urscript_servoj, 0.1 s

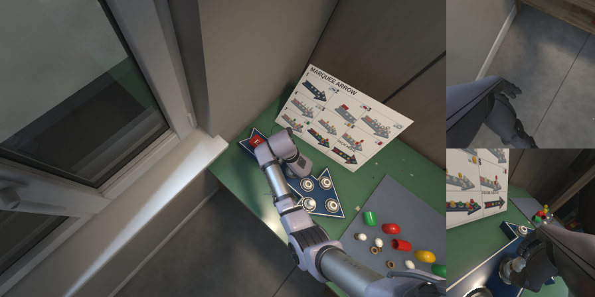R joints 7 0 75 -29 -106 128, 365 -364 895, 0 0 -100, -65 -76 0, 34, tips 15 22 124, 23 71 125, 5 71 125, -11 41 64, -27 38 58. L joints -34 0 51 6 -32 0, -167 256 660, -79 -9 -61, -61 -3 79, 96, tips 15 12 123, 26 -105 124, 5 -106 125, -16 -106 122, -40 -102 103. Torso joints 646. Base. Camera 214 -15 1733, 35 -10 -93, -27 -96 0
servoj([0.1306, -0.0084, 1.3068, -0.5071, -1.8563, 2.2375]) # right
rq_move(165) # right
set_thumb([0.015, 0.022, 0.124]) # right
set_index([0.023, 0.071, 0.125]) # right
set_middle([0.005, 0.071, 0.125]) # right
set_ring([-0.011, 0.041, 0.064]) # right
set_little([-0.027, 0.038, 0.058]) # right
servoj([-0.6014, 0.0009, 0.8849, 0.1051, -0.5546, -0.0052]) # left
rq_move(0) # left
set_thumb([0.015, 0.012, 0.123]) # left
set_index([0.026, -0.105, 0.124]) # left
set_middle([0.005, -0.106, 0.125]) # left
set_ring([-0.016, -0.106, 0.122]) # left
set_little([-0.040, -0.102, 0.103]) # left
set_torso([0.646])
set_base([0.000, 0.000, 0.0000])

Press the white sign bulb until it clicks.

servoj([-0.0034, -0.0406, 1.4423, -0.6650, -1.6164, 1.8545]) # right
rq_move(166) # right
set_ring([-0.011, 0.040, 0.066]) # right
set_little([-0.027, 0.038, 0.059]) # right
set_base([0.000, 0.000, -0.0004])
